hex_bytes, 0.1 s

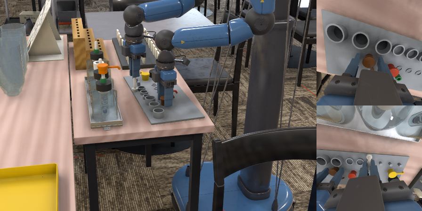R -87 613 1577, 0 100 0, -53 0 85, 10. L 29 670 1460, 0 100 0, -37 0 93, 54. Base. Camera 697, 0 43 90, 100 -1 0

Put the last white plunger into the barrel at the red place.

8018007EF800800800FFF8008008008008008006D1800800800
